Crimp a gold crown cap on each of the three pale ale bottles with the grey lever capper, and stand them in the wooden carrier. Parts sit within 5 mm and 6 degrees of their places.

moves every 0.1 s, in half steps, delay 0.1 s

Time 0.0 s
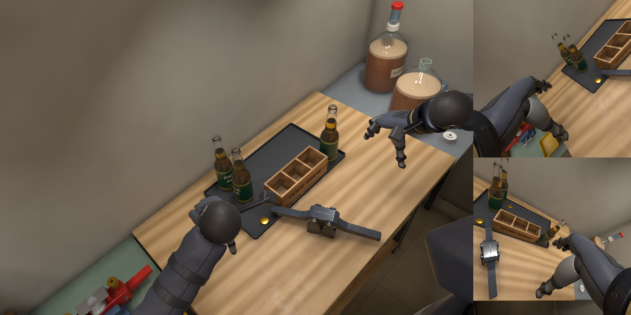C547 R572669395500600500456500590096t515488623i521606624m504606625r487607622l472604602e658650380 L469675349500600500544500410096t515512623i521394624m504394625r487393622l472396602e433660270

hold
Rm500498500
Ri498500500m500481499r500489501l500498501
Ri496500500m500456485r500458494l502476507
Ri495500500m502445462r502437467l506446496
Rm502459456r503450448l507439468
Ri498500500m502483469l505462455
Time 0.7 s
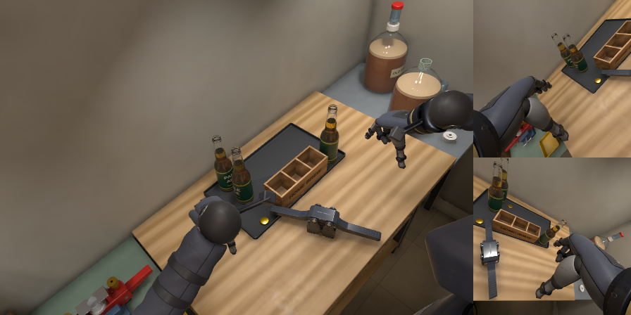C547 R572669395500600500456500590075t515488623i517605624m505552599r488550602l476562605e658650380 L469675349500600500544500410096t515512623i521394624m504394625r487393622l472396602e433660270

Rl501489465
Rm500499494l500500486
Rm500500496r500501495l501500495
Rl501501496 B501500506
Rl500501497 B505500521
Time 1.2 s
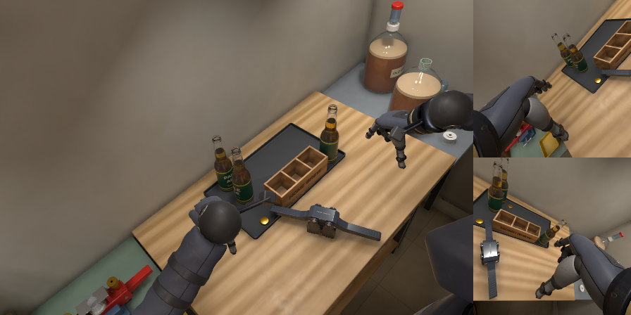C547 R572669395500600500456500590072t515488623i515605624m506544575r490540568l479538562e658650380 L469675349500600500544500410096t515512623i521394624m504394625r488393622l472396602e433660270

R497500500r500500499l500501499 L499500498 B510500539
L494502499 B513501552
B513501556
R497500500 B511501550
B508500535
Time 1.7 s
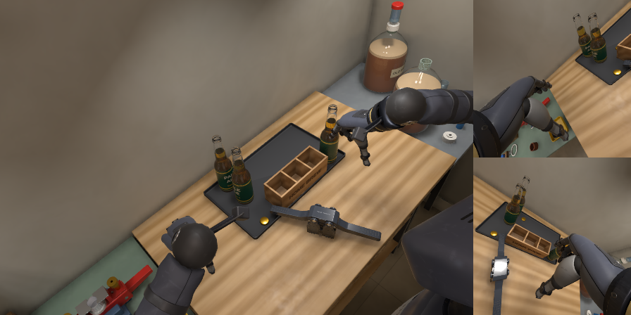C547 R547670398500600500442500582072t515488623i515606624m506544575r490541566l479539560e638650396 L454676336500600500558500418096t515512623i521394624m504394625r487393622l472396602e432660253

B504500516
R506500501 L504498502
R506500501
hold
L500500500
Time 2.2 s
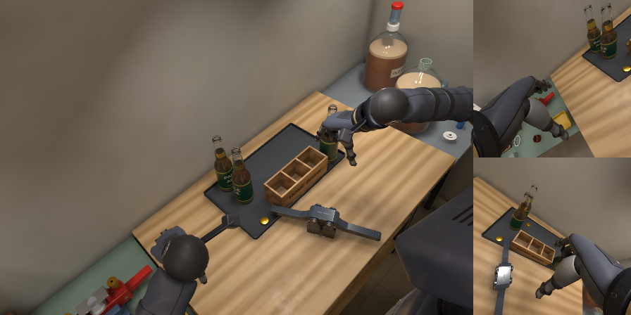C547 R542669398500600500439500579072t515488623i515606624m506544575r490541566l479539560e629650401 L451675332500600500562500421096t515512623i521394624m504394625r487393622l472396602e432660246

hold
hold
hold
hold
hold
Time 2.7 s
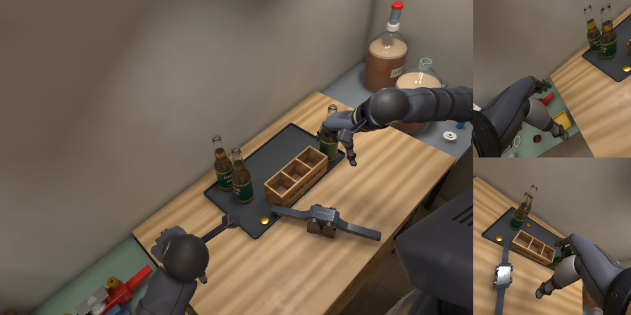C547 R542669398500600500439500579072t515488623i515606624m506544575r490541566l479539560e629650401 L451675332500600500562500421096t515512623i521394624m504394625r487393622l472396602e432660246

R497516492500512500500t500507502i500493502
R495534486500524500500t500512501i500489501
R491548481500532500500t500511501i500488501
R490552480500536500500t500511500i500488500
R492554479500538500500t500508500i500495500e458498511
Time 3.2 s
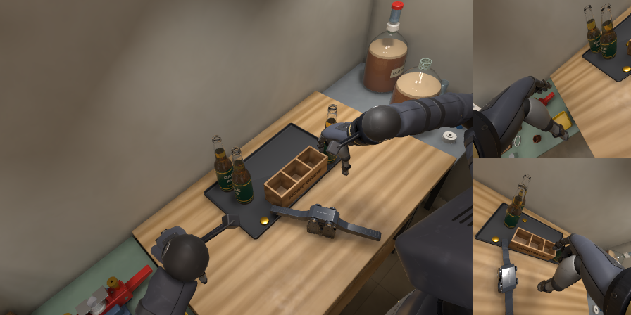C547 R540677395500600500454500589053t515500625i515593625m506544575r490541566l479539560e625651403 L451675332500600500562500421096t515512623i521394624m504394625r487393622l472396602e432660246

R492554479500538500500t500504500i500495500e460482509
R492552479500538500500e454478509
R489552478500538500500t500509500i500489500m500500498r500500498l500500498e443478507
R489554478500538500500t500502500i500497500m500500499r500500499l500500499e439476505
R490554480500538500500t500509500i500492500m500500498r500500498l500500499e437478501
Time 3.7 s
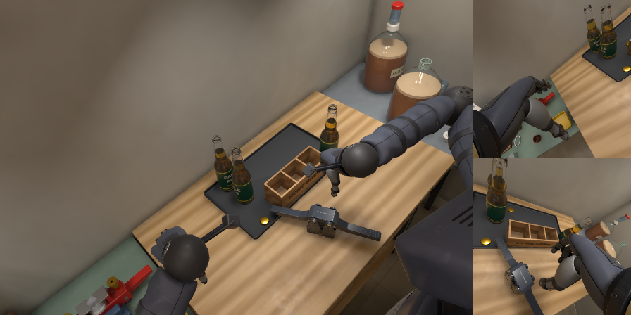C547 R538692389500600500488500599038t515509625i515582626m506544574r490541565l479539559e612648405 L451675332500600500562500421096t515512623i521394624m504394625r487393622l472396602e432661247

R492554479500538500500t500497500i500506500m500500501r500500501l500500501e440482502
R492554479500536500500e437486499
R492552479500536500500e435494495
R492548479500536500500e439498495
R494540485500528500500e454500494
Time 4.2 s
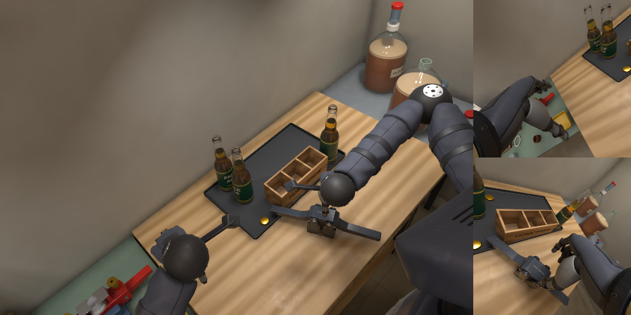C547 R536707383500600500523500597042t515507625i515587626m506544574r490540566l479539559e595644405 L451675332500600500562500421096t515512623i521394624m504394625r487393622l472396602e432660246

R495528489500520500500e466500495
R498516494500512500500e480494497
Re490490497
hold
hold
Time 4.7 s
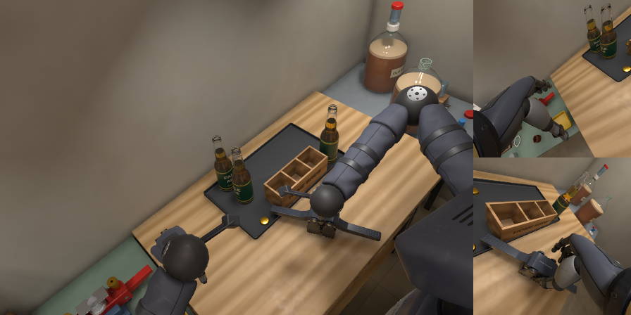C547 R535712381500600501536499593043t515507625i515587626m506544574r490540566l479539560e586643403 L451675332500600500561500421096t515512623i521394624m504394625r487393622l472396602e432660246

hold
R500522500498500501500e492496496
R500544500e484496495
R500548500e487506499
R500540500
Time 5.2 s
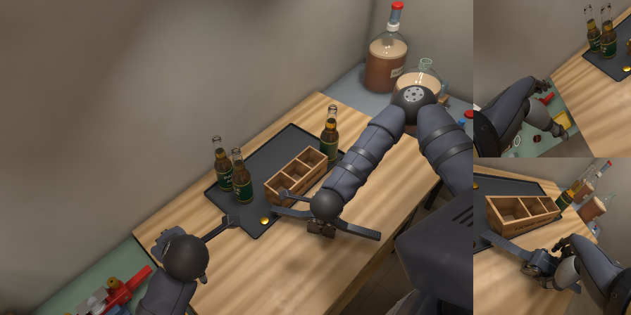C547 R535718381500600500536500593043t515507625i515587626m506544574r490540566l479539560e585642403 L451675332500600500562500421096t515512623i521394624m504394625r487393622l472396602e432661246

R500524500
hold
hold
hold
hold
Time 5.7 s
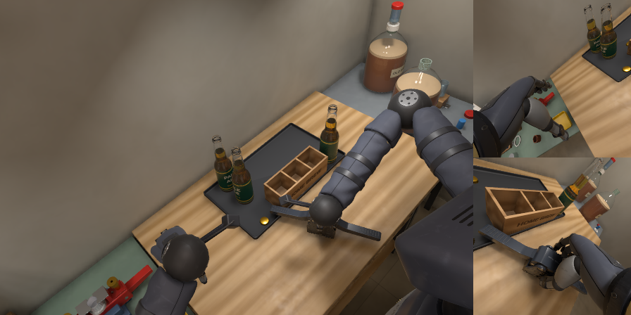C547 R535723381500600500536500593043t515507625i515587626m506544574r490540566l479539560e583645403 L451675332500600500562500421096t515512623i521394624m504394625r487393622l472396602e432660246

Rt500503500i500496500
Rt500504500
Ri500495500
Rt500503500i500495500
Rt500503500i500495500
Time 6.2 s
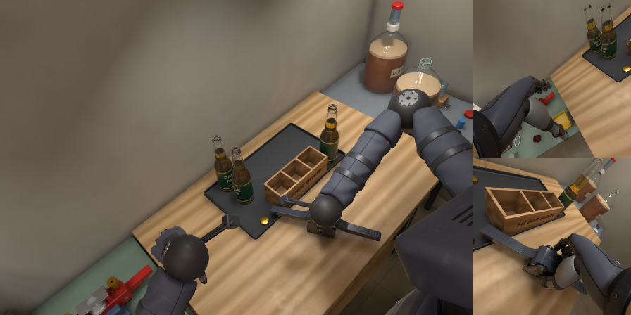C547 R535723381500600500536500593037t515511625i516582626m506544574r490540566l479539560e583645403 L451675332500600500562500421096t515512623i521394624m504394625r487393622l472396602e432660246

Ri500495500
Rt500503500i499500500
Rt500503500i500501500
R500500500t500504500
Rt500504500
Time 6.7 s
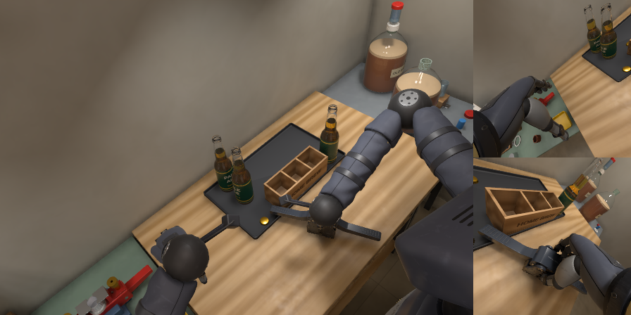C547 R535723381500600500536500593031t515515625i515579626m506544574r490540566l479539560e584645403 L451675332500600500562500421096t515512623i521394624m504394625r487393622l472396602e432660246

Rt500504500
Rt500505500
Rt501511498i501488498m500500499r500500499l500500499
Rt502524494i502474495m500500497r500500497l500500497
R500496500t503534488i504465489l501500497
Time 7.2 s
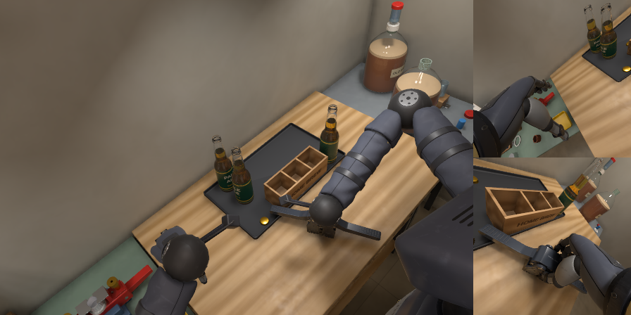C547 R535723381500600500536500593022t515522624i516575625m506544574r490540565l478539559e584645403 L451675332500600500562500421096t515512623i521394624m504394625r487393622l472396602e432660246

R500476500499496498500t503531489i504469490m500500497r500500497
R500452500500492500500t503532489i504468489m500500497r500500497l501501498
R500422500500482500500m500500497l501501498e526442496
R504402502500474500500m500500497r500500497l500500498e542412489
R517406513500468500500m500500497r500500497l500500498e568418488
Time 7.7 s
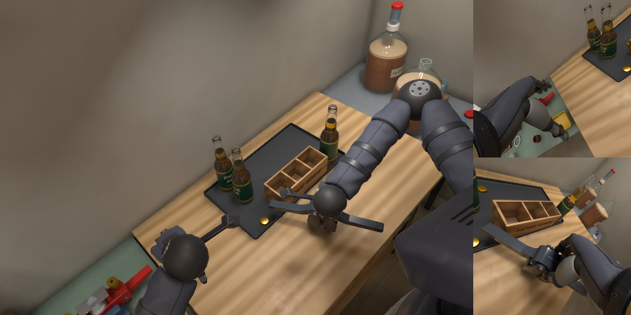C547 R535711382500600499526501596020t516524624i514573625m506544569r490540561l479540555e587638403 L451675332500600500562500421096t515512623i521394624m504394625r487393622l472396602e432660246

R534432530500464500500e599450493
R554474550500464500500m500500497r500501497l500501498
R567510565500466500500
R573532570500468500500
R573536570500468500500t502532488m500501498r499501499l500501499
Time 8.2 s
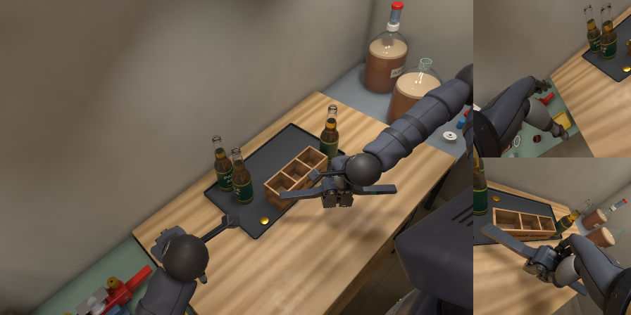C547 R547702394500600499494501600020t516524624i514573625m506544564r491541557l479541552e615630401 L451675332500600500561500421096t515512623i521394624m504394625r487393622l472396602e432660246

R574538568500468500500
R574538568502470499500
R575538569503470500500r500501499
R575536569501470502500
R570536563500472500500
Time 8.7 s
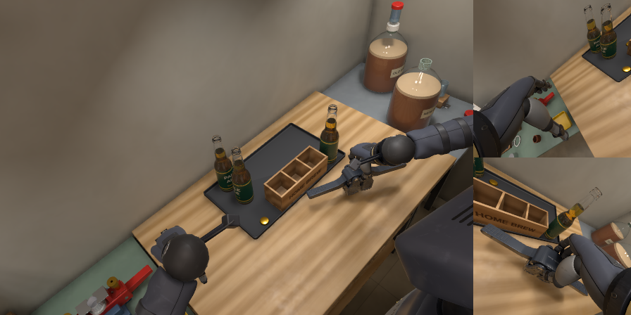C547 R567713413500600499466501594020t515524624i514573625m506545563r490542556l478542551e652647389 L451675332500600500561500421096t515512623i521394624m504394625r487393622l472396602e432660246

R559536554502476499500
R535534534502484499500
R515530514
R504516505
hold
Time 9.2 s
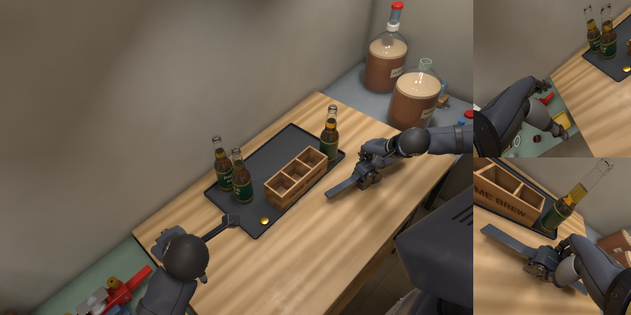C547 R578723423501600499452501588020t515524624i514573625m506545563r490543556l478542551e665655378 L451675332500600500562500421096t515512623i521394624m504394625r487393622l472396602e432660246

R499500498500500500500
Rt502532489
Rt501524492i505475493
Rt500508499i501491499
Rt500499500i500501500
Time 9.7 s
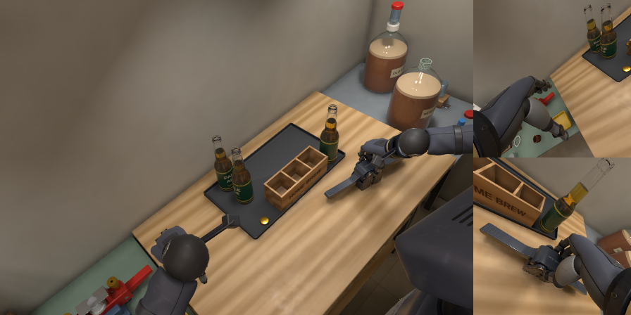C547 R577723423501600499452501588020t515524624i515573625m506545563r490543556l478542551e664654378 L451675332500600500561500421096t515512623i521394624m504394625r487393622l472396602e432660246

Rt500498500i498502500
Rt500497500i499503500
Rt501496500i500504500
R503494500t501484500i501513500m500499505r500500503l500499501
R503470500500496503500t501481500i501516500m500499506r500499504l501498505
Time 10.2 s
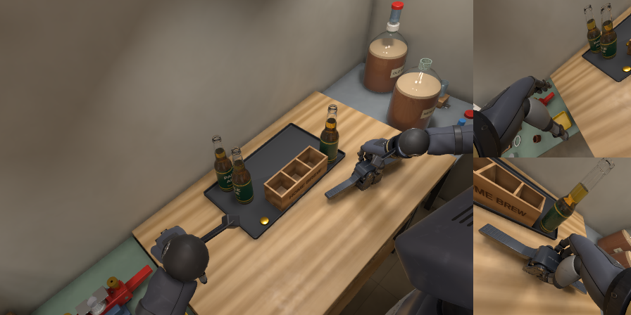C547 R577722423501600499452501588026t515520624i514578625m506545563r490543556l478542551e664654378 L451675332500600500562500421096t515512623i521394624m504394625r487393622l472396602e432660246

R500448500498490504500t500484500i501510500m500500506r500498507l500499504
R500456500496480505500t500496500i501500500m500500506r500499504l500499503
R500474500496472508500t500502500i500496500m500500505r500500504l500500502
R501488502494474509500t500504500r500500502
R501492502496482508500m500500502r500500502l500500502
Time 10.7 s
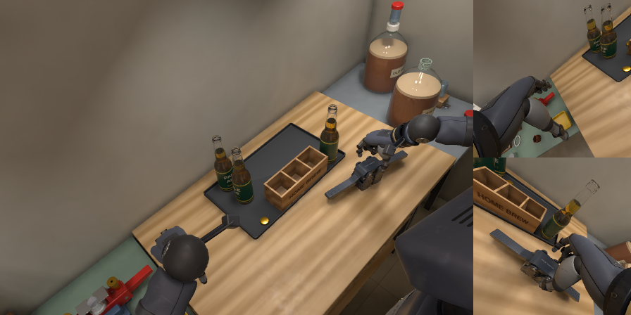C547 R577713423496600496438500579045t515505624i515588625m506544573r490541563l478540556e668656374 L451675332500600500561500421096t515512623i521394624m504394625r487393622l472396602e432660246

R501496502498490504500i500499500r500500502
Rl500500502
Rr500499501
Rl501500501
hold
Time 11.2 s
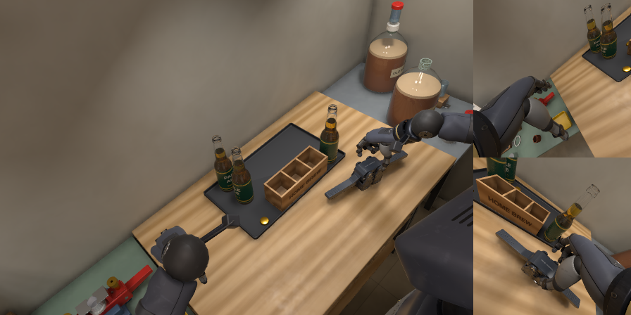C547 R578713423494600494433500574043t515506624i515587625m506544574r490540566l478540559e669657372 L451675332500600500562500421096t515512623i521394624m504394625r487393622l472396602e432660246

Rt500498501i500503501
Rt500493501i500509501
Rt500486500i500514500
Rt500485498i501514498
Rt500489498i501509498
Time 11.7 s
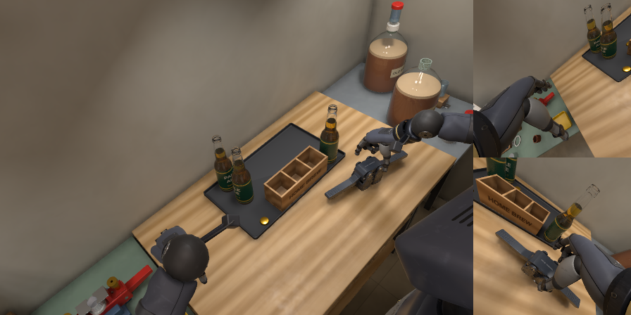C547 R578713423494600494433500575060t515496625i515599626m506544574r490540566l479540559e669657372 L451675332500600500562500421096t515512623i521394624m504394625r487393622l472396602e432660246

hold
hold
hold
R471490487500488500500t500503501i499496501
R441478474500476500500t500512501i499489501
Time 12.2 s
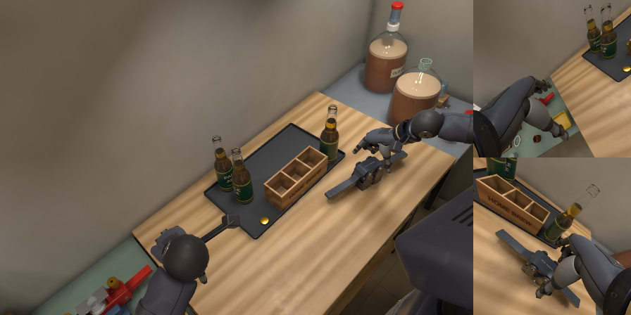C547 R577713423494600494433500574071t515488623i516605624m506544574r490540566l479540559e669657373 L451675332500600500561500421096t515512623i521394624m504394625r487393622l472396602e432660246

R421472466498468501500t500515501i500488501
R410470461498464501500t500512499i500487495
R407468461500462503500t500509494i500488488
R408470465498462501500t501511487i501487483
R408470475498464501500t501510484i502490487
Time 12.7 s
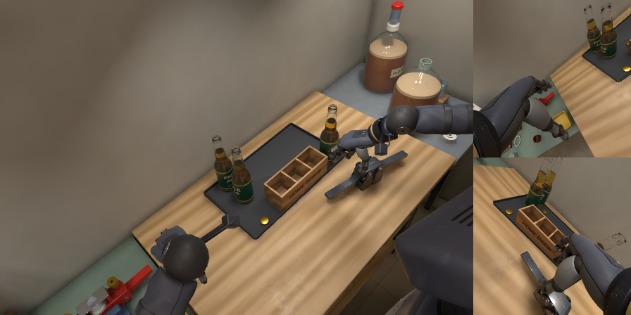C547 R554705413495600492413500549041t515507621i515583617m506544574r490540566l479540559e658650385 L451675332500600500562500421096t515512623i521394624m504394625r487393622l472396602e432660246

R407468484498464501500t501509488i501497494
R409468494498462501500i500498499e417464546
R410468506498462501500
R413468519498464501500i500496499
R411470527500464500500t500503499i501495498m500500498r500501498l500500498
